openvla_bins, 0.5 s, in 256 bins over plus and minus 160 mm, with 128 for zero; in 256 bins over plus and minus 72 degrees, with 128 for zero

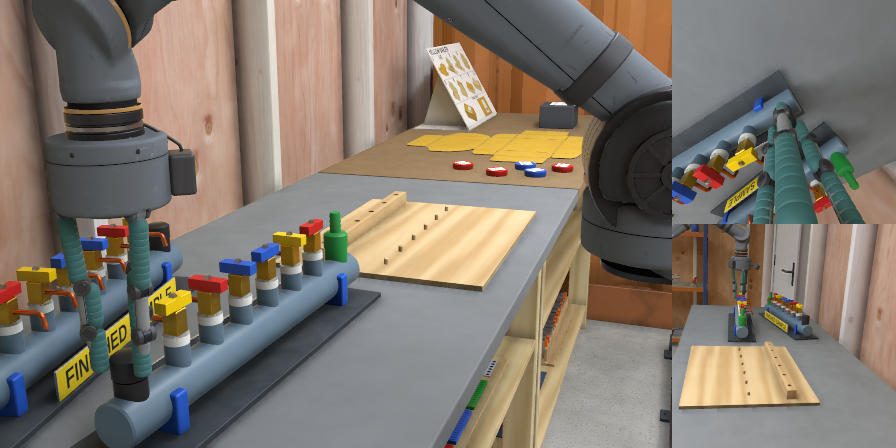R -189 116 705, 2 96 26, -25 26 -93, 32. Base. Camera 397, -2 -96 -27

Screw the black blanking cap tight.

128 128 128 128 117 125 94 128 128 128
